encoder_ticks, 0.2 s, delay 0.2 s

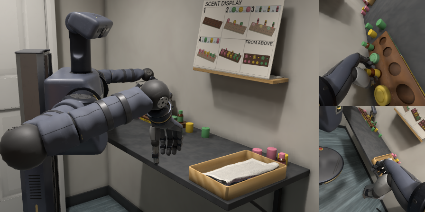R joints 84 105 -63 131 128 -75 -39, 304 -323 973, 0 0 -100, 39 92 0, 62, tips 15 9 125, 21 85 125, 4 85 126, -13 86 122, -27 88 109. L joints 108 101 -107 82 117 -64 -76, 411 618 856, 17 17 -97, -69 72 0, 23, tips 15 -29 124, 24 -66 125, 7 -67 125, -10 -43 56, -22 -42 51. Torso joints 569. Base. Camera 217 -1249 1342, 8 97 -24, 100 -8 1
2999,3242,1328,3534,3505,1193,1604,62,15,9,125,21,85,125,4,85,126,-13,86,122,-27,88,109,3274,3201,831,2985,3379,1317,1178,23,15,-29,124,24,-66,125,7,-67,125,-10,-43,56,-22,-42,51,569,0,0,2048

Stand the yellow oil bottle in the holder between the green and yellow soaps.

2999,3242,1328,3534,3505,1193,1605,62,15,9,125,21,86,125,4,86,126,-13,86,122,-27,88,109,3273,3201,829,2984,3381,1319,1176,22,16,-28,124,24,-67,125,7,-68,125,-10,-43,55,-21,-41,51,569,0,0,2048
